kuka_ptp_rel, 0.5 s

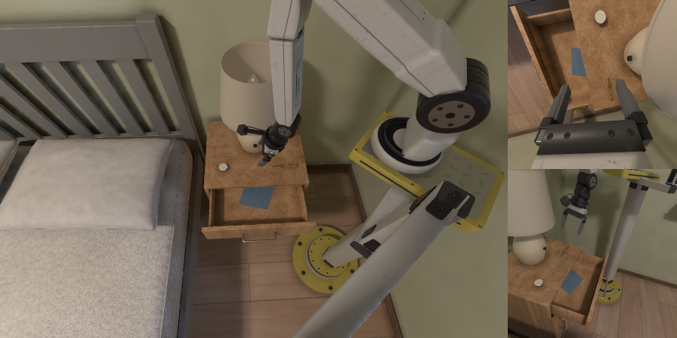R joints -18 56 133 0 -30 156, 420 99 795, 35 11 -93, 64 -76 15, 68. Camera 154 431 1429, 33 -37 -87, -74 -67 0

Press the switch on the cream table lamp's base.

PTP_REL {A1 -2.34, A2 6.35, A3 -4.30, A4 13.54, A5 -4.79, A6 -11.25}
GRIP(0.4)
